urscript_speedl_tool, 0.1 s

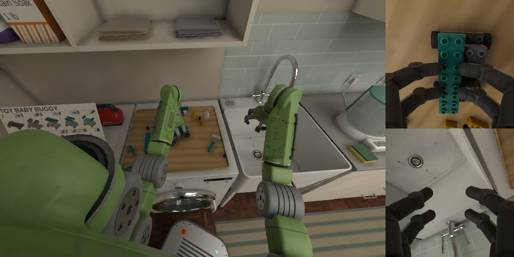R 308 514 464, 8 91 42, -86 -16 49, 44, tips 18 -30 146, 18 30 146, -18 30 146, -18 -30 146. L -88 614 481, -1 100 0, -58 -1 82, 19, tips 19 18 131, 18 -17 130, -18 -17 131, -18 18 131. Base. Camera 680, 0 77 64, 100 0 0

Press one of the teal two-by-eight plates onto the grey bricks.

speedl(in_tool([0.000, 0.000, 0.000, 0.00, 0.00, 0.00]), a=5) # right
rq_move(165) # right
set_thumb([0.000, 0.000, 0.000]) # right
set_index([0.000, 0.000, 0.000]) # right
set_middle([0.000, 0.000, 0.000]) # right
set_ring([0.000, 0.000, 0.000]) # right
speedl(in_tool([0.000, 0.000, 0.000, 0.00, 0.00, 0.00]), a=5) # left
rq_move(246) # left
set_thumb([0.000, 0.000, 0.000]) # left
set_index([0.000, 0.000, 0.000]) # left
set_middle([0.000, 0.000, 0.000]) # left
set_ring([0.000, 0.000, 0.000]) # left
set_base([0.000, 0.000, 0.00])
